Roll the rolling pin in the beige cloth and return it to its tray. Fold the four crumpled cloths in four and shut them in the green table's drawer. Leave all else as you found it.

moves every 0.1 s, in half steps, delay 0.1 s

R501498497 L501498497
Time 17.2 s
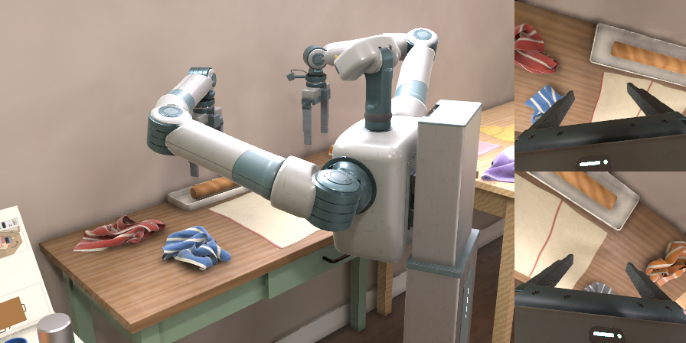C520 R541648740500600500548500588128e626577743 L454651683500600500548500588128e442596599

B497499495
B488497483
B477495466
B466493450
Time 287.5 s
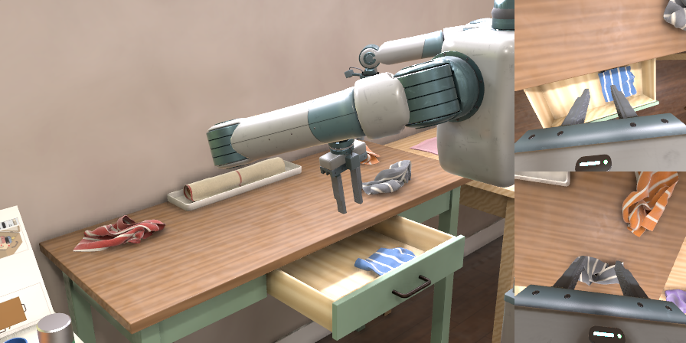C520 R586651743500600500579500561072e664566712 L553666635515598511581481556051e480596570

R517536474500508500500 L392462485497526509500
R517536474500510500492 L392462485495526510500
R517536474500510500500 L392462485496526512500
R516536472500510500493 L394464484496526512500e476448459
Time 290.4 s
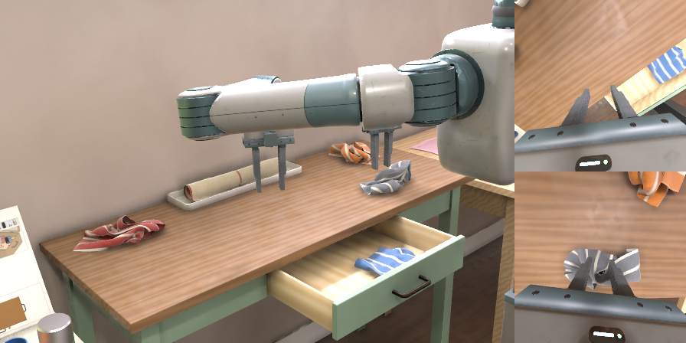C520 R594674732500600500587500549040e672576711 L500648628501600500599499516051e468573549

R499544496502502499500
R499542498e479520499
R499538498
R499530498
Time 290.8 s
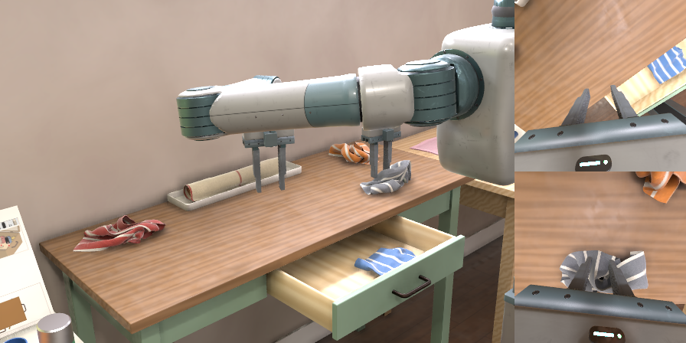C520 R594682732501600500588499548040e670580711 L500648628501600500599499516051e468573549

hold
hold
R501500497
hold
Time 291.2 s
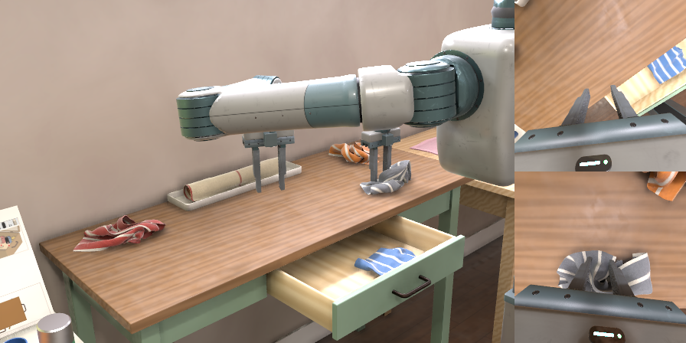C520 R593685731500600500588499548040e668582711 L500648628501600500599499516051e468574549

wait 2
R501500497
R501502497
R501504497
R499506498
hold
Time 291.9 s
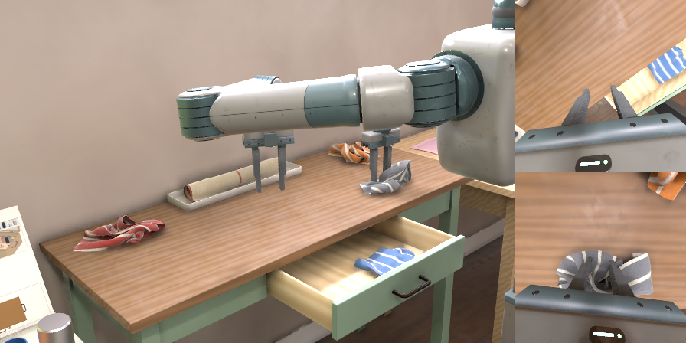C520 R594686731500600500588499548040e668582711 L500648628501600500599499516051e468574549

R501504497500500500494
R501504497
R501506497
hold
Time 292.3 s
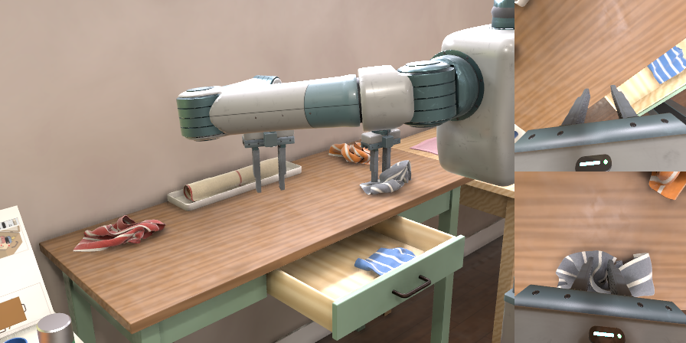C520 R593687731501600500588499548034e668583710 L500648628501600500599499516051e468574549

R502504499500500500493
hold
hold
hold
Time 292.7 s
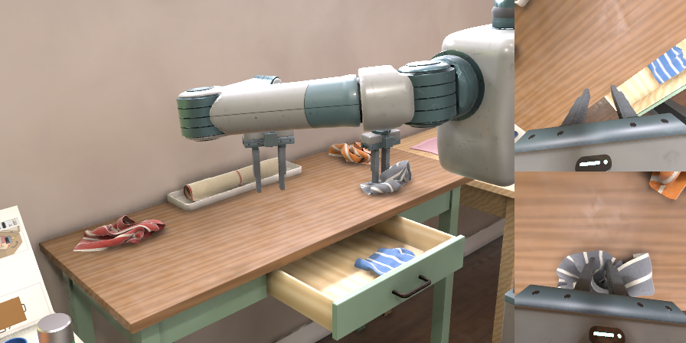C520 R593687731500600500588500548027e668583710 L500648628501600500599499516051e468574549

R501502497500500500493
hold
R503504497
hold
R503502497500500500493
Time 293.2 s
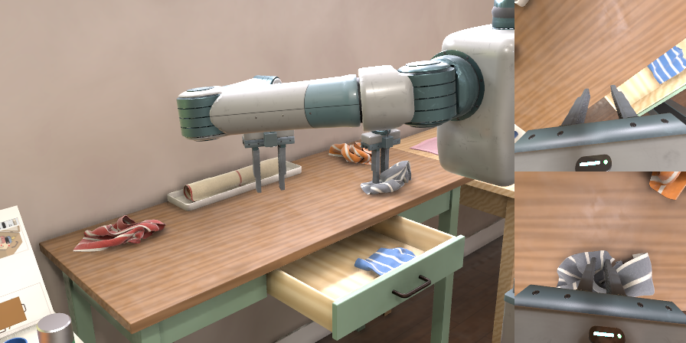C520 R593687731500600500588500548021e668583710 L500648628501600500599499516051e468574549

hold
hold
R501504497
R501504497500498500494
hold
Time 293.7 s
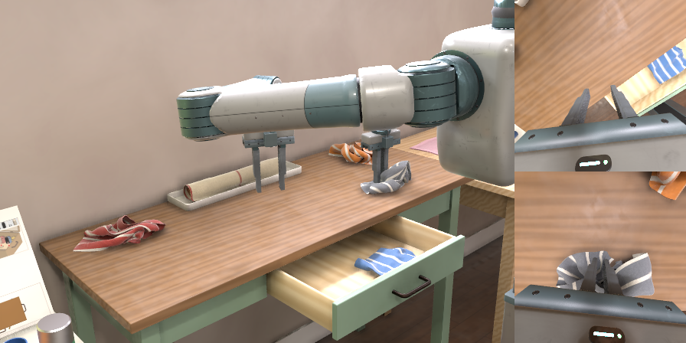C520 R593687732500600500588500548009e668583710 L500648628501600500599499516051e468574549

hold
R503502497500500500500
hold
R503504497
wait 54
R501480497
R501456496
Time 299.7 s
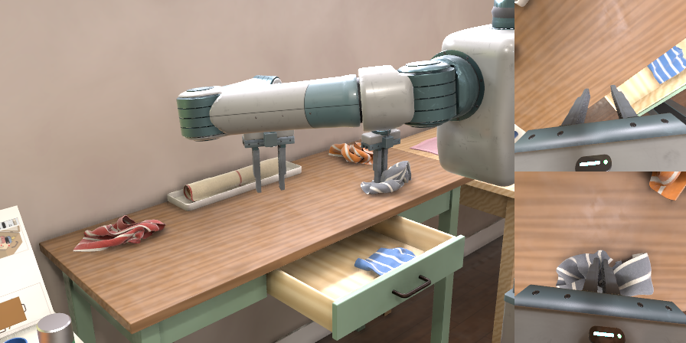C520 R593687732500600501588500548009e668583710 L500648628501600500599499516051e468574549

R498416494
R498386492500500500495
R494368489
R492362488498500501500e506438506
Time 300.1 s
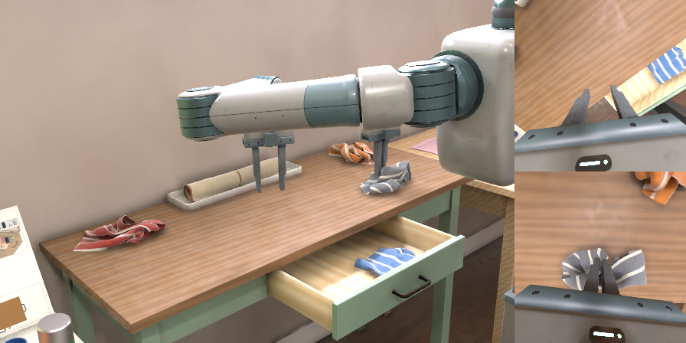C520 R593677731500600500588500548003e670578711 L500648628501600500599499516051e468574549

R487364485498498501500e506436504
R480364485501496502500e499432504
R473364482503494503500
R466364480505494503500
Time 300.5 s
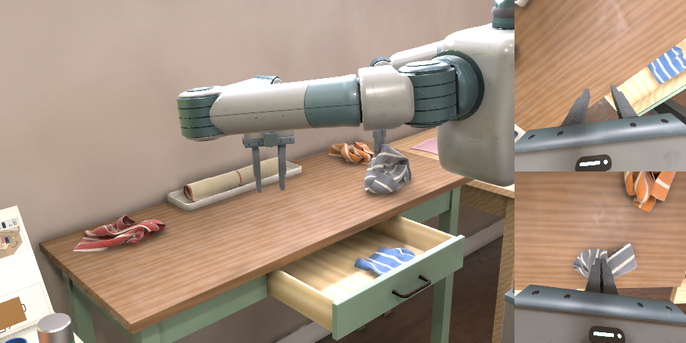C520 R591655729499600500587500549003e673568712 L500648628501600500599499516051e468574549

R458364476505494503500
R451366474505494503500
R443370473503494503500e455440498
R438374472503494503500e448438496
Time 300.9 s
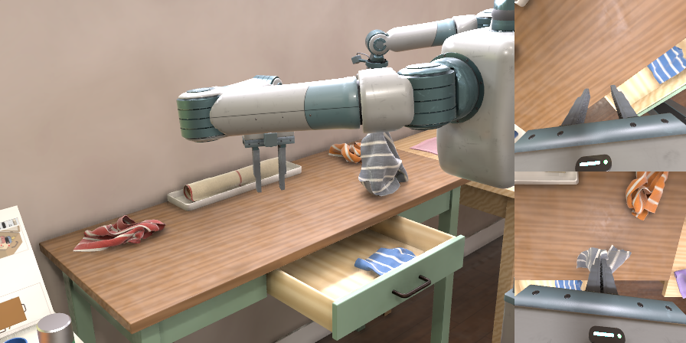C520 R585634726498600503585500552003e671558712 L500648628501600500599499516051e468574549

R434380471505494503500e441440494
R431386470506494504500e436442491
R427394471508494504500
R424398472508494506500
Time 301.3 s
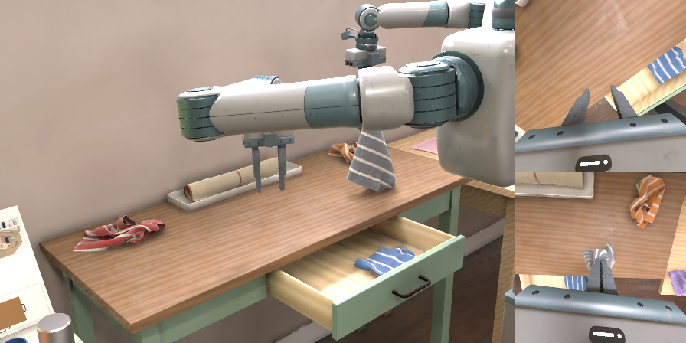C520 R574614722496600506584501555003e663548711 L500648628501600500599499516051e468574549

R417404472508494506500
R412408474509494508500
R403414473509494508500
R395416474511494507500e401454469
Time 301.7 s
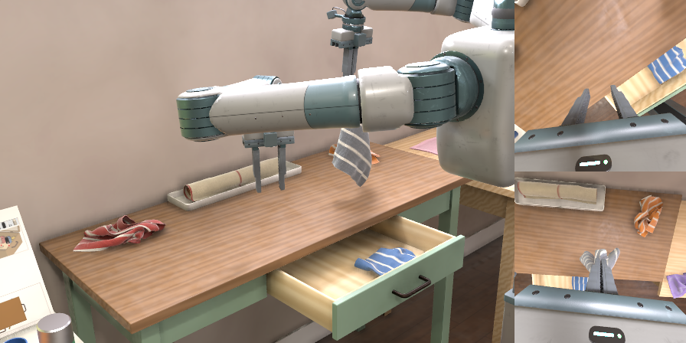C520 R561599718493599510582501557003e652540709 L500648628501600500599499516051e468574549

R388422474511494507500e393454463
R380424474511494507500e386456455
R375428472511494507500
R373434472511494507500
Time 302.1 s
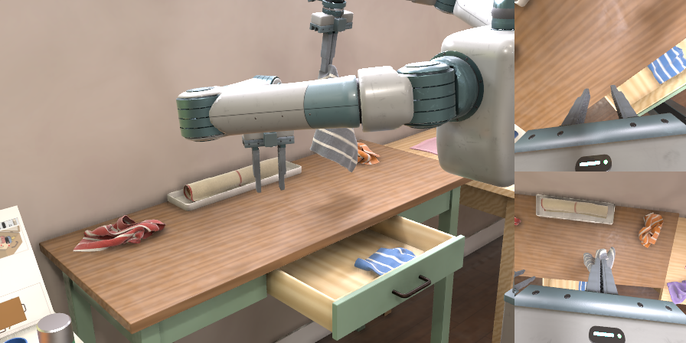C520 R544586714489598514580500560003e636532703 L500648628501600500599499516051e468574549

R387446476509494508500
R410460481508496506500
R446476490
R475488495503498503500
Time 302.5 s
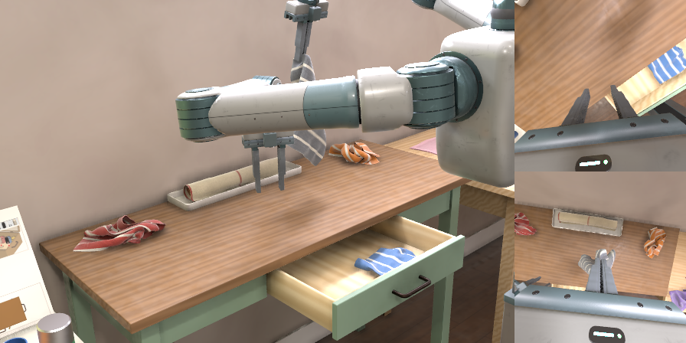C520 R524577710485597519578500562003e619528694 L500648628501600500599499516051e468574549

hold
hold
hold
hold
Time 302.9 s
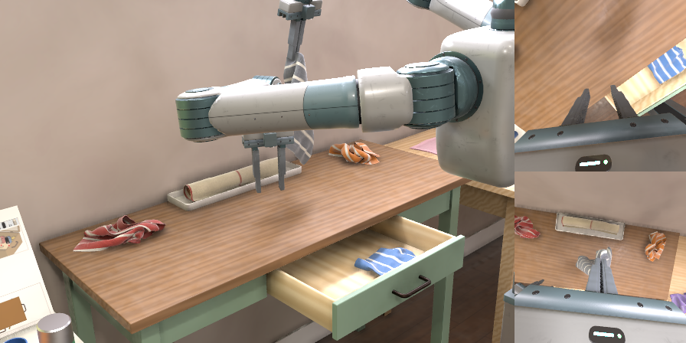C520 R521575709484597520578500563003e616527693 L500648628501600500599499516051e468574549

R503498497
hold
R506498498
hold
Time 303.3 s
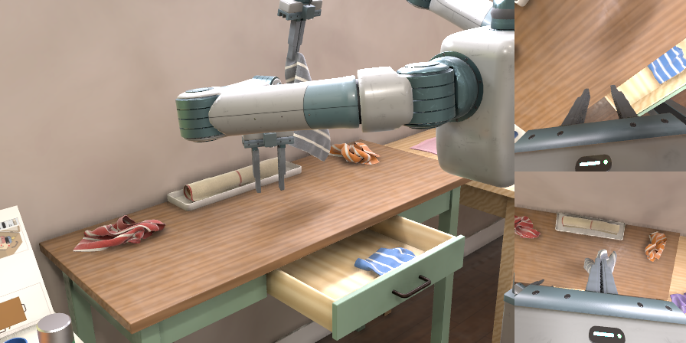C520 R521576709484597520578500563003e616527693 L500648628501600500599499516051e468574549

hold
hold
hold
hold
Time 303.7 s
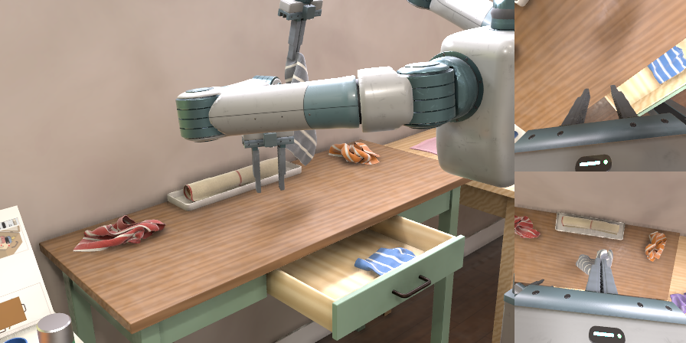C520 R521575709484597520578500563003e616527693 L500648628501600500599499516051e468574549

hold
hold
hold
hold
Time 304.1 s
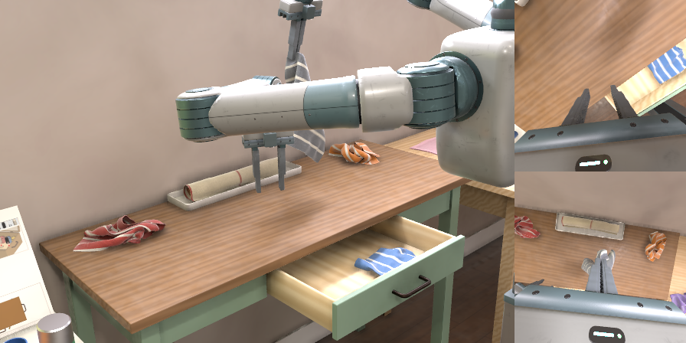C520 R521576709484597520578500563003e616527693 L500648628501600500599499516051e468574549

hold
hold
hold
hold
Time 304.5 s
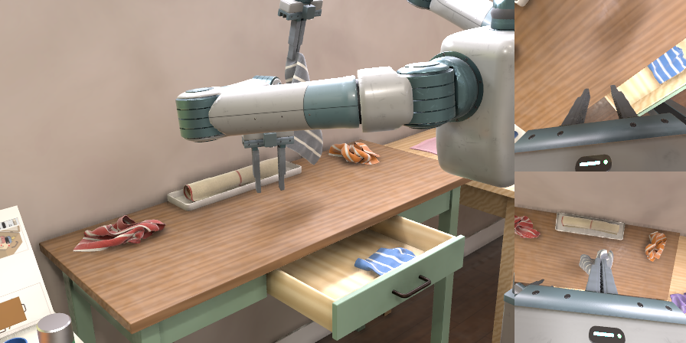C520 R521576709484597520578500563003e616527693 L500648628501600500599499516051e468574549

hold
hold
hold
hold
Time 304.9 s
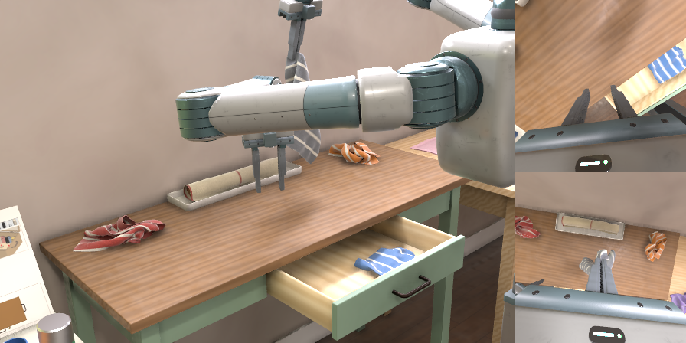C520 R521576709484597520578500563003e616527693 L500648628501600500599499516051e468574549

hold
hold
hold
hold
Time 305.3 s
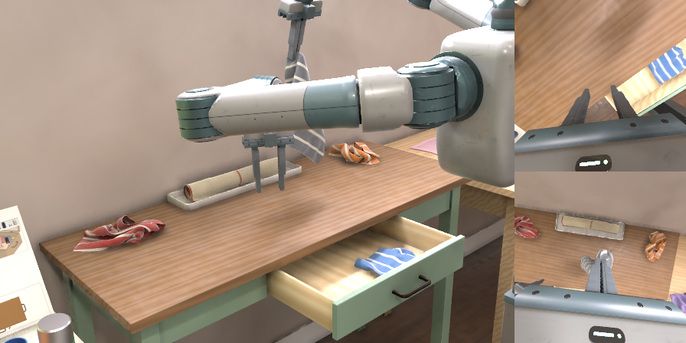C520 R521576709484597520578500563003e616527693 L500648628501600500599499516051e468574549

hold
hold
hold
hold
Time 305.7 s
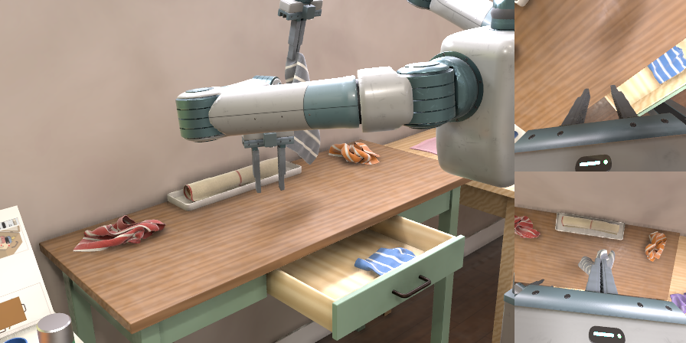C520 R521576709484597520578500563003e616527693 L500648628501600500599499516051e468574549

hold
hold
hold
hold
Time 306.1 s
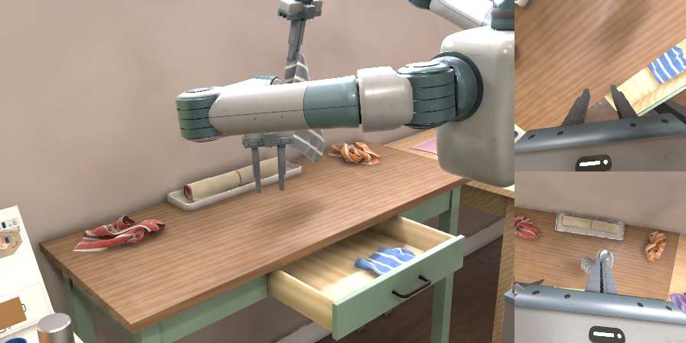C520 R521576709484597520578500563003e616527693 L500648628501600500599499516051e468574549

hold
hold
hold
hold
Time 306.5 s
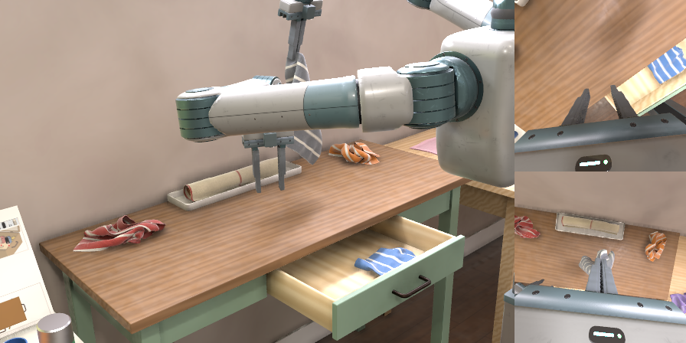C520 R521576709484597520578500563003e616527693 L500648628501600500599499516051e468574549

hold
hold
hold
hold
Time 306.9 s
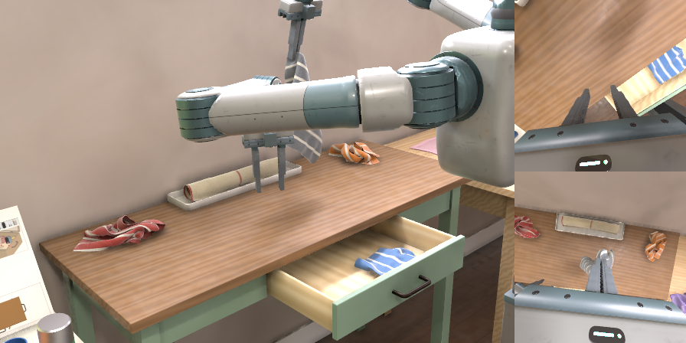C520 R521576709484597520578500563003e616527693 L500648628501600500599499516051e468574549

hold
hold
hold
hold
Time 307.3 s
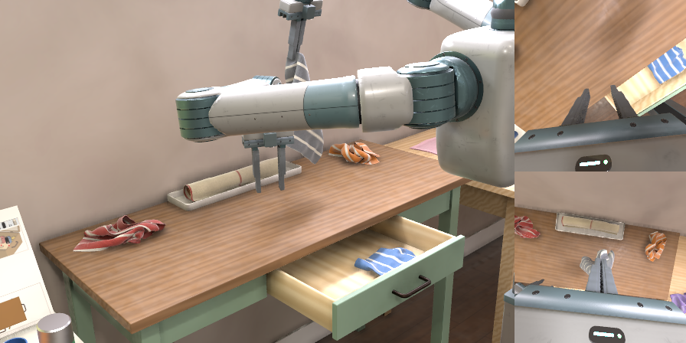C520 R521576709484597520578500563003e616527693 L500648628501600500599499516051e468574549

hold
hold
hold
hold
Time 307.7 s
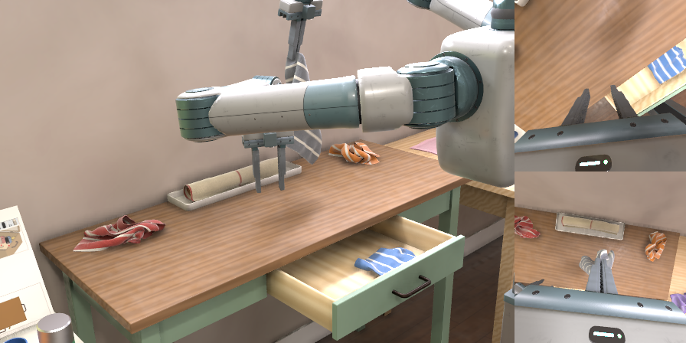C520 R521576709484597520578500563003e616527693 L500648628501600500599499516051e468574549

hold
hold
hold
hold
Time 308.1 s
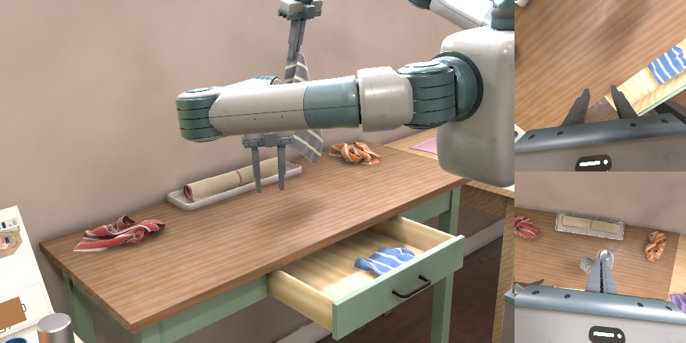C520 R521576709484597520578500563003e616527693 L500648628501600500599499516051e468574549

hold
hold
hold
hold
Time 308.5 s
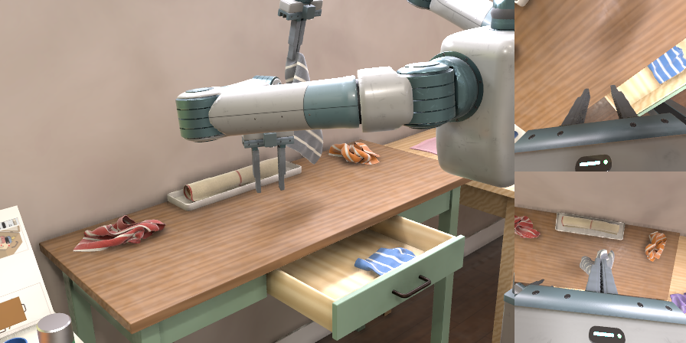C520 R521576709484597520578500563003e616527693 L500648628501600500599499516051e468574549

hold
hold
hold
hold
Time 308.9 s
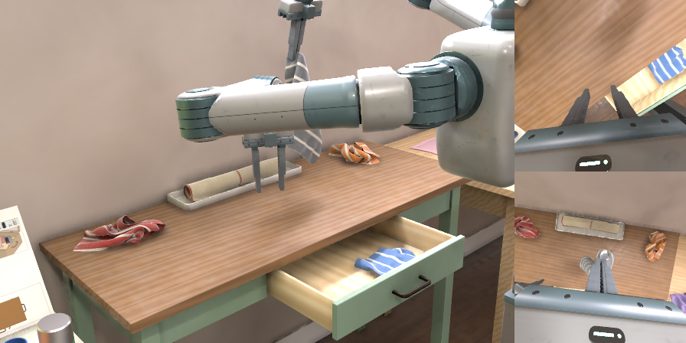C520 R521576709484597520578500563003e616527693 L500648628501600500599499516051e468574549

hold
hold
hold
hold
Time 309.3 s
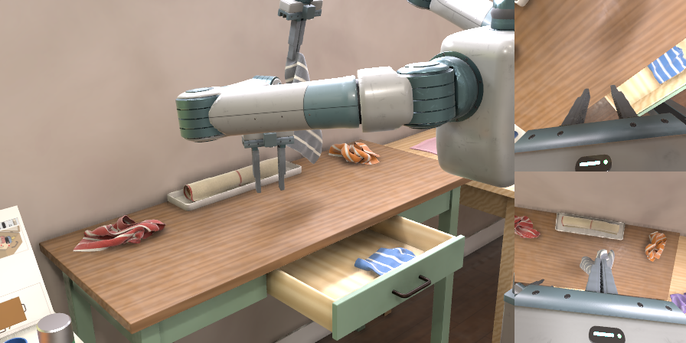C520 R521576709484597520578500563003e616527693 L500648628501600500599499516051e468574549

hold
hold
hold
hold
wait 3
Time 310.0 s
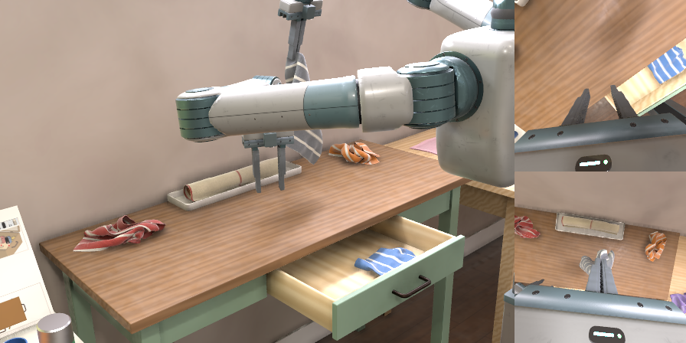C520 R521576709484597520578500563003e616527693 L500648628501600500599499516051e468574549

hold
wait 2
R495516504
R484538509
R473570513e470540497
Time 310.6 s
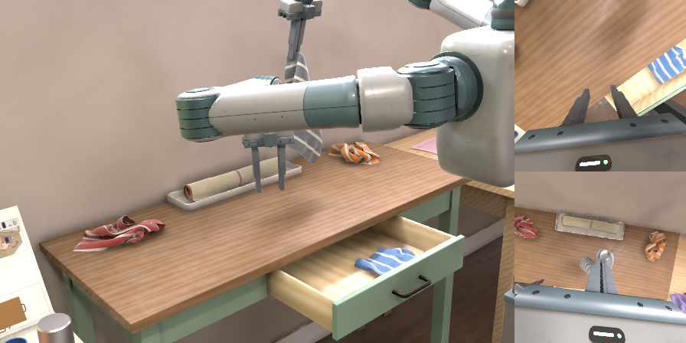C520 R521576709484597520578500563003e616528693 L500648628501600500599499516051e468574549

R466592518501500502500e464552499
R467604515e466556500
R473608507
R487606500
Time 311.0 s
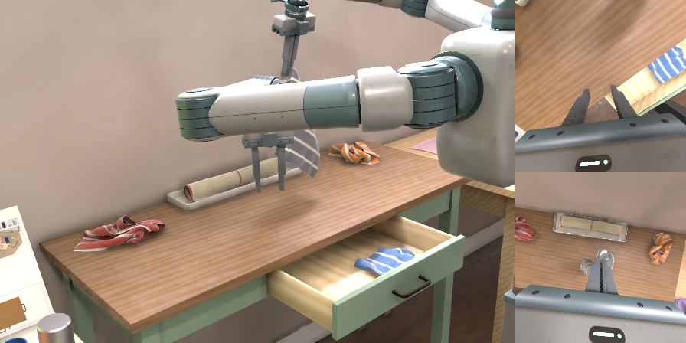C520 R515589712484597520578500563003e611534693 L500648628501600500599499516051e468574549

R499604490500500500500
R513602477
R527602466497500499500
R539600453495500497500e522548522
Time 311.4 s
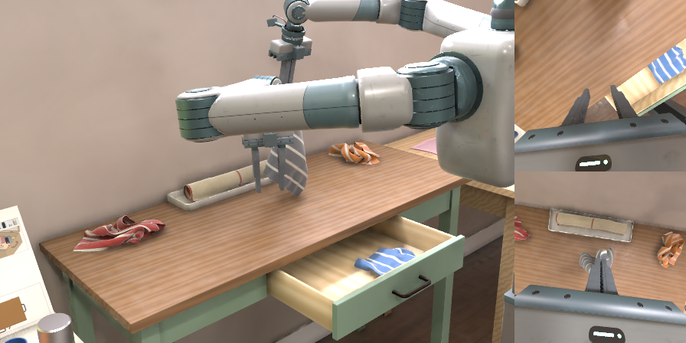C520 R514606711484597520578500563003e610544695 L500648628501600500599499516051e468574549

R551598443
R555594438495500497500
R559596435495500497500
R555594436495500497500
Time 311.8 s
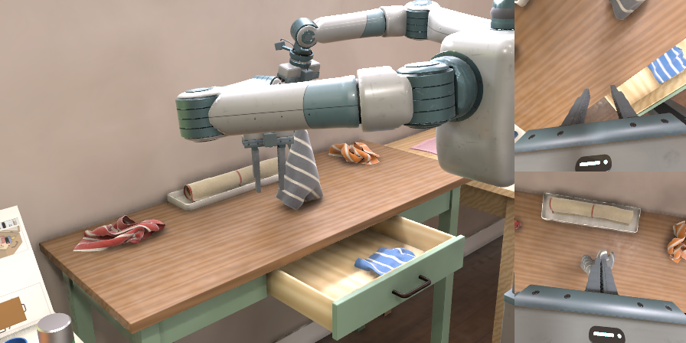C520 R520623703485597518578500563003e615551699 L500648628501600500599499516051e468574549

R552596439494500496500e519548513
R550596441
R548596440
R550592440497498497500
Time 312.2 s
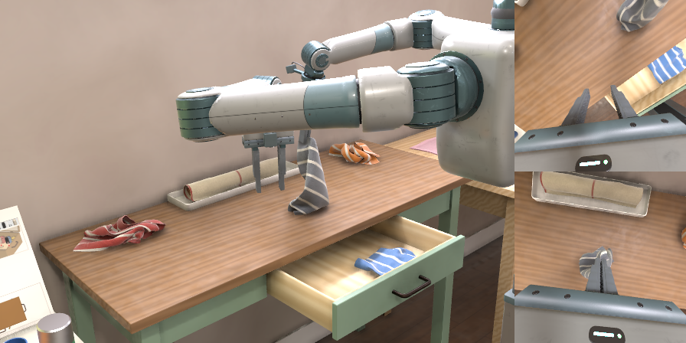C520 R528638693487598516578500563003e619558702 L500648628501600500599499516051e468574549

R550592440
R552588439497500497500
R555586436e507548502
R555580431497500499500
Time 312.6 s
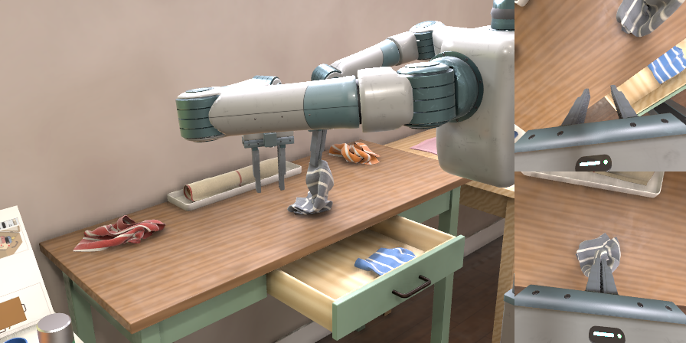C520 R536653684488598515578500563003e621567703 L500648628501600500599499516051e468574549

R557576431
R559572428
R562568427
R565566422e507552496
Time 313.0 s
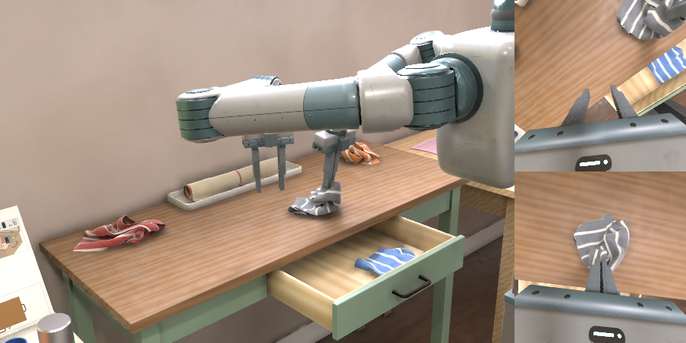C520 R545666673489598514578500563003e623574703 L500648628501600500599499516051e468574549

R565560422e504546494
R557550431
R546538443
R531522465
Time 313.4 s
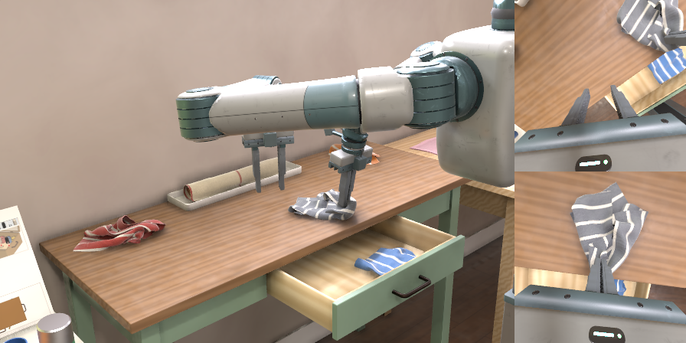C520 R554677661489598514578500563003e624582702 L500648628501600500599499516051e468574549

R517510480
hold
hold
hold
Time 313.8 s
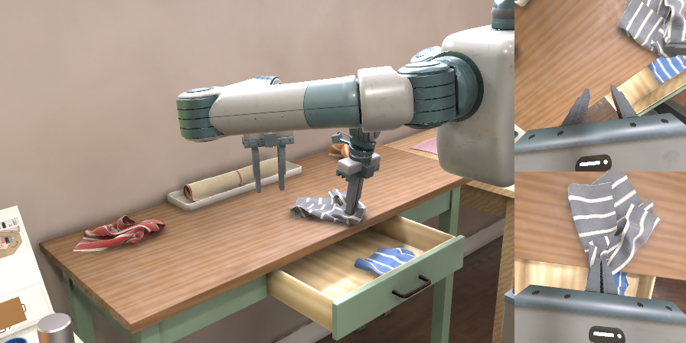C520 R558680657489598514578500563003e624585702 L500648628501600500599499516051e468574549

hold
hold
R503498501
R501500502
hold
hold
R502498499
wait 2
R502498499500500500512
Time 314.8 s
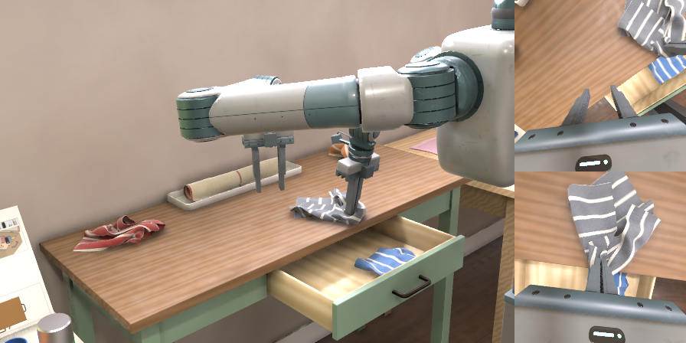C520 R558680657489598514578500563003e624585702 L500648628501600500599499516051e468574549

hold
hold
hold
R502496499500500500514
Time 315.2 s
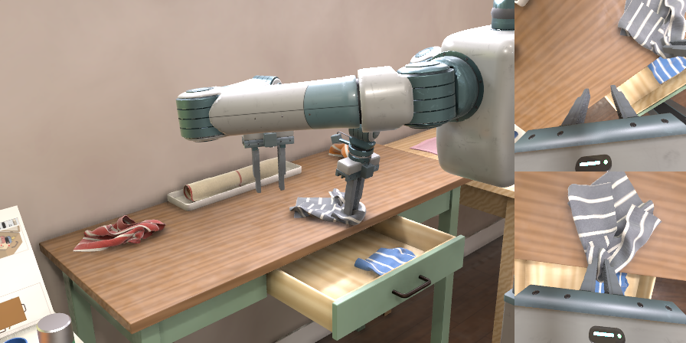C520 R558680657489598514578500563015e624585702 L500648628501600500599499516051e468574549

hold
R504494499500500500508
R504492499
R505482496
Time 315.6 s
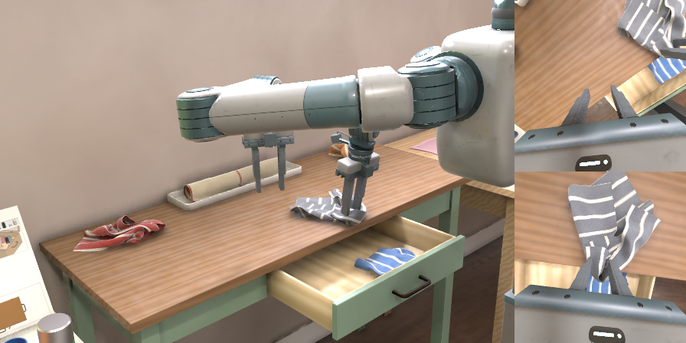C520 R558679657489598514578500563037e624584702 L500648628501600500599499516051e468574549

R507466496
R508448493500500500503
R510434491e501456508
R510438491
